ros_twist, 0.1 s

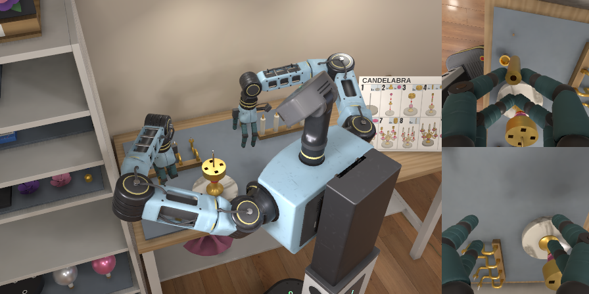R 461 -139 178, 4 9 -100, -91 42 0, 88, tips 19 -52 131, 19 52 132, -19 51 131, -19 -52 132. L 455 217 210, 0 0 -100, 97 -26 0, 11, tips 18 11 131, 19 -16 131, -19 -6 128, -19 5 128. Base. Camera -455 731 1285, 57 -47 -68, -65 -76 -3

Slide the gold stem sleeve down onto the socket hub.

right_twist: {linear: {x: 0.000, y: 0.000, z: 0.000}, angular: {x: 0.00, y: 0.00, z: 0.00}}
right_gripper: {position: 0.089}
right_thumb: {thumb_x: 0.000, thumb_y: 0.000, thumb_z: 0.000}
right_index: {index_x: 0.000, index_y: 0.000, index_z: 0.000}
right_middle: {middle_x: 0.000, middle_y: 0.000, middle_z: 0.000}
right_ring: {ring_x: 0.000, ring_y: 0.000, ring_z: 0.000}
left_twist: {linear: {x: -0.025, y: -0.131, z: 0.226}, angular: {x: 0.00, y: -0.03, z: -0.40}}
left_gripper: {position: 0.000}
left_thumb: {thumb_x: 0.000, thumb_y: 0.000, thumb_z: 0.000}
left_index: {index_x: 0.000, index_y: 0.000, index_z: 0.000}
left_middle: {middle_x: 0.000, middle_y: 0.000, middle_z: 0.000}
left_ring: {ring_x: 0.000, ring_y: 0.000, ring_z: 0.000}
cmd_vel: {linear: {x: 0.000, y: 0.000}, angular: {z: 0.00}}
